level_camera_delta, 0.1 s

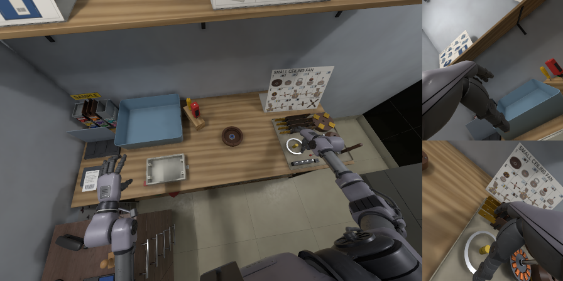R 543 813 358, 0 100 0, -12 0 99, 96, tips 15 -26 117, 28 120 116, 5 121 117, -18 120 113, -43 115 93. L -355 587 128, -10 71 70, 10 71 -70, 96, tips 15 12 123, 26 -105 124, 5 -106 125, -16 -106 122, -40 -102 103. Base. Head -18 66. Camera 915, 0 91 41, 100 0 0

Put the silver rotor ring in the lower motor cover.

R523530495500497499499t500499500i500500500m500500500r500500500l500501500 L500500500500500500500t500500500i500500500m500500500 B500500500 E501500
